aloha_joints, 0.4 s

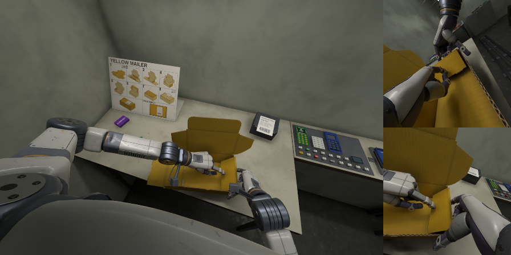R joints -22 13 -24 132 -4 -65 43, 359 -80 916, 6 37 -93, 99 -14 1, 72, tips 15 -12 123, 15 106 123, 6 44 74, -10 40 66, -21 39 60. L joints 48 48 -96 111 42 -11 6, 384 27 886, 11 -33 -94, -29 89 -34, 0, tips 32 -78 95, 29 -110 122, 5 -40 64, -10 -38 58, -22 -38 54. Torso joints 829. Head 18 52. Camera 121 24 1533, 58 19 -79, 31 -95 0
[0.831, 0.833, -1.668, 1.936, 0.740, -0.199, 0.103, 0.00, 0.032, -0.078, 0.095, 0.029, -0.110, 0.122, 0.005, -0.040, 0.064, -0.010, -0.038, 0.058, -0.022, -0.038, 0.054, -0.376, 0.227, -0.413, 2.309, -0.078, -1.136, 0.754, 0.75, 0.015, -0.012, 0.123, 0.015, 0.106, 0.123, 0.006, 0.044, 0.074, -0.010, 0.040, 0.066, -0.021, 0.039, 0.060, 0.829, 0.315, 0.909]

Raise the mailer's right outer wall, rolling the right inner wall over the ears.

[0.831, 0.831, -1.667, 1.935, 0.739, -0.203, 0.103, 0.00, 0.032, -0.078, 0.095, 0.029, -0.111, 0.121, 0.005, -0.040, 0.064, -0.010, -0.038, 0.058, -0.022, -0.038, 0.054, -0.376, 0.227, -0.413, 2.308, -0.078, -1.134, 0.754, 0.69, 0.015, -0.011, 0.123, 0.015, 0.096, 0.126, 0.006, 0.044, 0.075, -0.010, 0.040, 0.065, -0.021, 0.039, 0.059, 0.829, 0.316, 0.908]
